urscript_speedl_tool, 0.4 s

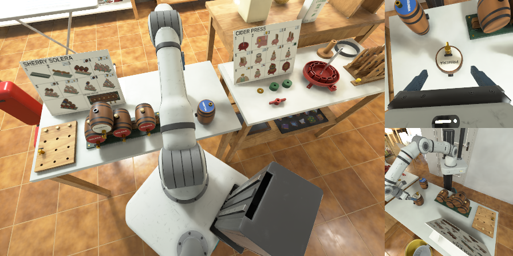R -106 666 741, 10 89 -45, -98 1 -19, 108. Base. Head -55 61. Camera 833, 0 87 49, 100 0 0

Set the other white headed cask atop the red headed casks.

speedl(in_tool([-0.006, 0.000, -0.005, 0.00, 0.13, 0.00]), a=5)
rq_move(4)
set_base([0.000, 0.000, 0.000])
set_head([0.00, 0.00])
